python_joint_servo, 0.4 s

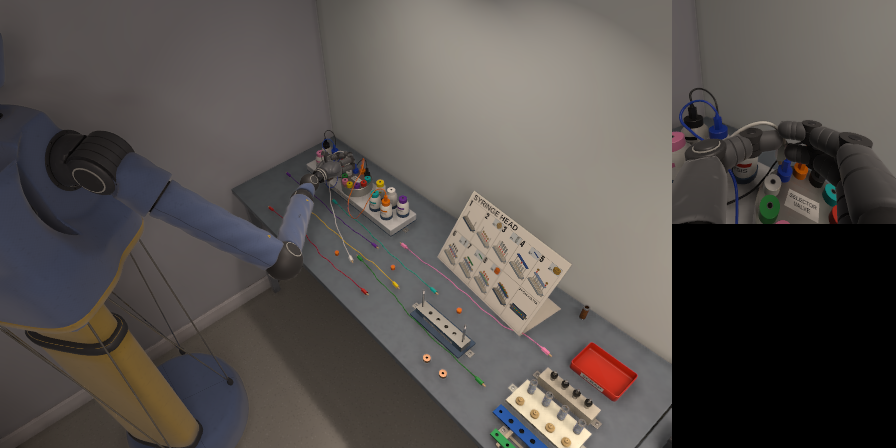R joints 4 47 -23 89 28 -23 129, 873 -661 188, 92 -36 -15, -34 -93 13, 0, tips 0 -13 161, 15 2 158, -15 12 160. Torso joints 926. Base. Camera -709 -1126 1402, 67 24 -70, 23 -97 -10
arm.servo_j([0.076, 0.823, -0.403, 1.555, 0.494, -0.407, 2.259])
arm.gripper.move(0.000)
arm.move_thumb(0.000, -0.013, 0.161)
arm.move_index(0.015, 0.002, 0.158)
arm.move_middle(-0.015, 0.012, 0.160)
torso.move(0.926)
base.move(0.000, 0.000, 0.000)

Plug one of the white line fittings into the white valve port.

arm.servo_j([0.086, 0.765, -0.405, 1.472, 0.525, -0.315, 2.304])
arm.move_thumb(0.000, 0.011, 0.142)
arm.move_index(0.015, -0.010, 0.149)
arm.move_middle(-0.015, -0.009, 0.149)
